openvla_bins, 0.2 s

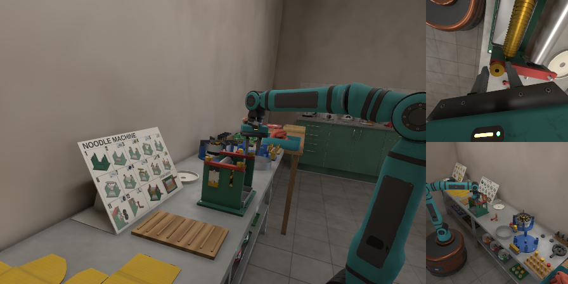R 170 46 1074, -8 97 21, -99 -6 -10, 37. Base. Camera 455, 8 -97 -21

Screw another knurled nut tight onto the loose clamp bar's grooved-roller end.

128 128 128 135 46 109 86 128 128 128
